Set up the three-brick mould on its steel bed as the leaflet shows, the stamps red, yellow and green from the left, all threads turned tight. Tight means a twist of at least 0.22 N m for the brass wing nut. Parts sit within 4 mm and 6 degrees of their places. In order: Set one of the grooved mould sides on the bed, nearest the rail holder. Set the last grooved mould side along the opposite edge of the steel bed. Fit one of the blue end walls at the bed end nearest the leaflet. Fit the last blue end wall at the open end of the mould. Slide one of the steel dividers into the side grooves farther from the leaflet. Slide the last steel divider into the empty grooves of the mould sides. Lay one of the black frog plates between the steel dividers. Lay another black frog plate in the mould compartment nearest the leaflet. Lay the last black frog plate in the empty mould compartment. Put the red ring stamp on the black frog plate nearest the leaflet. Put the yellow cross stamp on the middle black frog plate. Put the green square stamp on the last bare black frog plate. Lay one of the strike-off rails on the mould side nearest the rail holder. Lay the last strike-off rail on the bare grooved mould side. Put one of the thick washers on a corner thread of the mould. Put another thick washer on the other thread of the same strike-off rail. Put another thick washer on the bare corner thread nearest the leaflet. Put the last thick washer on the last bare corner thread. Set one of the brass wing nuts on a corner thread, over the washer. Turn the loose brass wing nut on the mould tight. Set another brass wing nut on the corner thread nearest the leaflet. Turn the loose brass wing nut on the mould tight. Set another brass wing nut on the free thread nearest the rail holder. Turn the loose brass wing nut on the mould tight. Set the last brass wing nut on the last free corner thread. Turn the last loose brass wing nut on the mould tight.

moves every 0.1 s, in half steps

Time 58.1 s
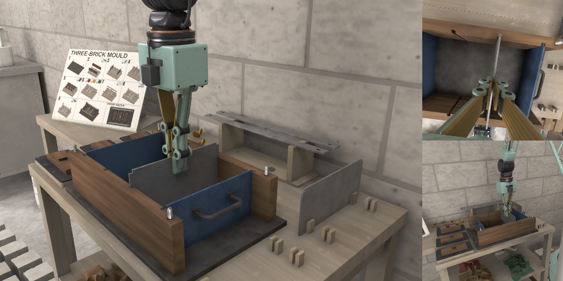C520 R481577428500600499564500423003e434392391

R499536499
R499522499
R499506499
hold
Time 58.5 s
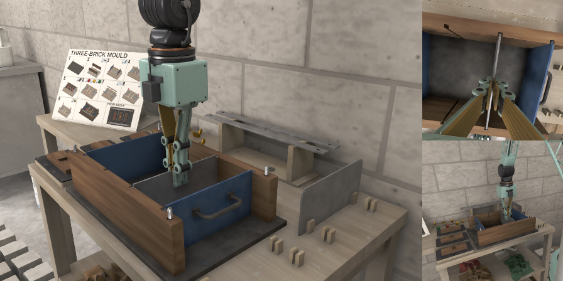C520 R480584428500600499564500423003e438395394

R501498501
hold
R500496500
hold
hold
hold
R500500500500500500510
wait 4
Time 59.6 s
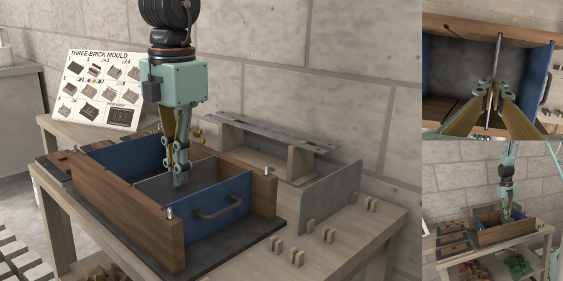C520 R480584428500600499564500423003e438395394

hold
hold
hold
hold
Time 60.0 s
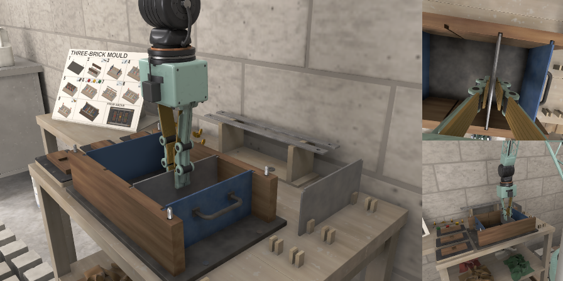C520 R480584428500600499564500423016e438395394

R500490500
R500476500
R503448500
R508422500
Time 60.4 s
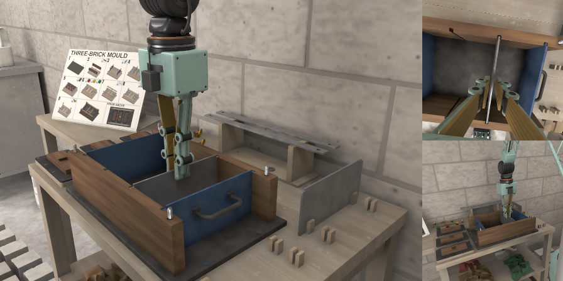C520 R481577428500600500564499423016e435392392

R533410499
R561418496
R592444497
R610470495
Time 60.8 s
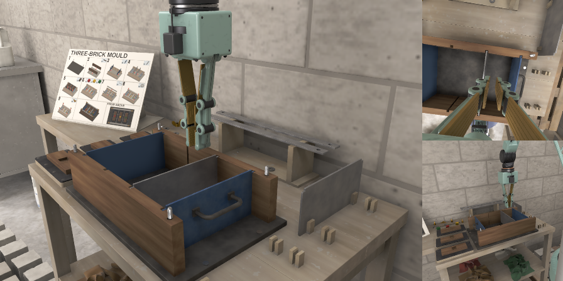C520 R494562428500600500564500423016e431387384

R619494495
R620508494
R620514494
R620516494500502497503
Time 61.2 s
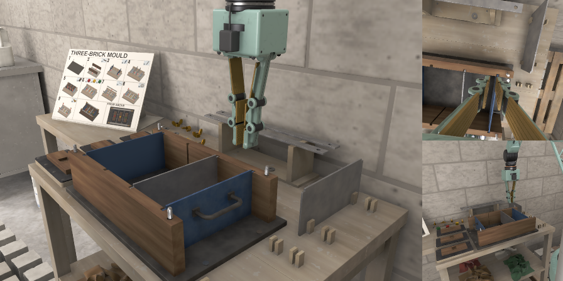C520 R519563427498600499564501423016e445395384

R620518494
R620518494
R622520493
R620520494
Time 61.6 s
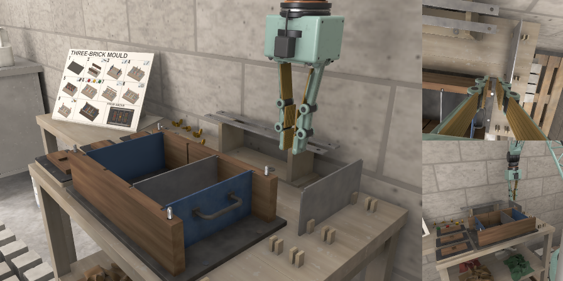C520 R543566426497600499564501423019e461406384

R613522495
R605524495
R578526496
R548524498
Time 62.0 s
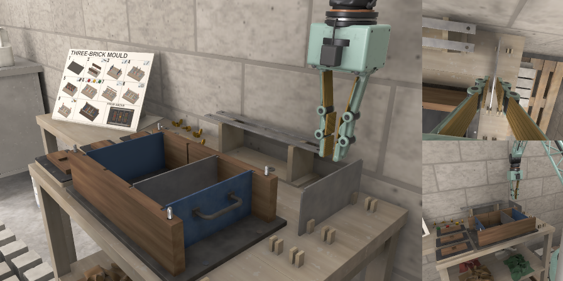C520 R561569425497600499564501423019e474418385

R520516500
hold
R500502500501500496500
hold
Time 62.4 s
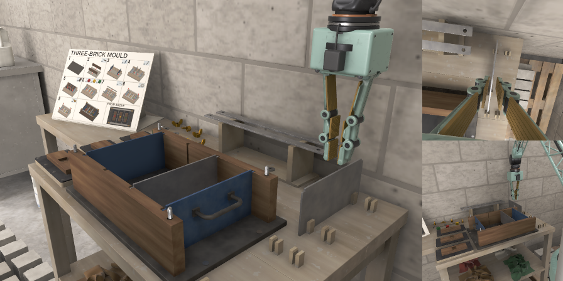C520 R563571425500600500564500423019e475420385

hold
R500512500
R501522501
R501534501
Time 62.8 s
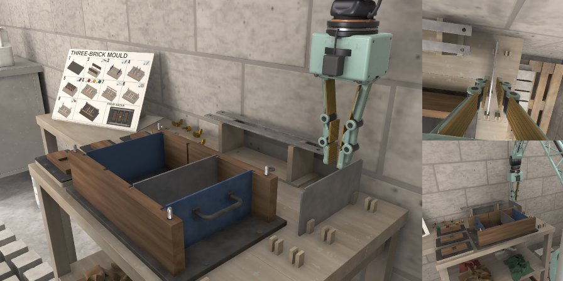C520 R563574425500600500564500423019e476420385

R500538503
R499538501
R500536500
R501532499
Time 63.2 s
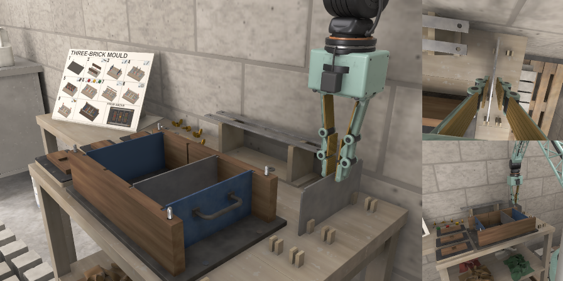C520 R563582425500600500564500423019e478424386

R500532500
R500528500
R500522500
R500512500
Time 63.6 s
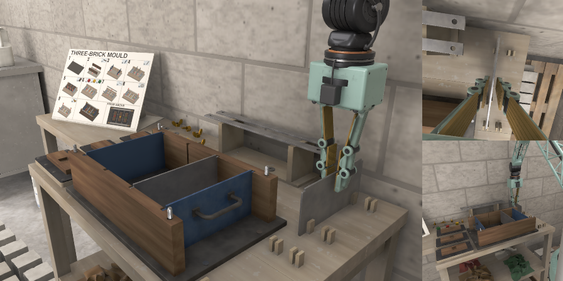C520 R563587425500600500564500423019e480427387

hold
hold
R500500500500500500481
hold
hold
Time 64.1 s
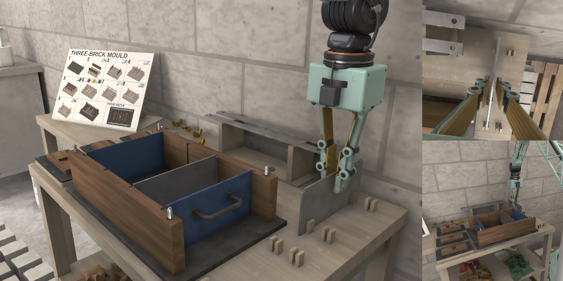C520 R563587426500600500564500423019e481427387

hold
hold
hold
R500498500
R500488500
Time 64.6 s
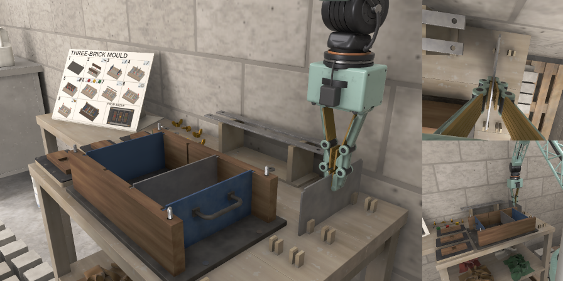C520 R563587425500600500564500423003e481427387

R500470500
R500438500
R500410500
R497386500
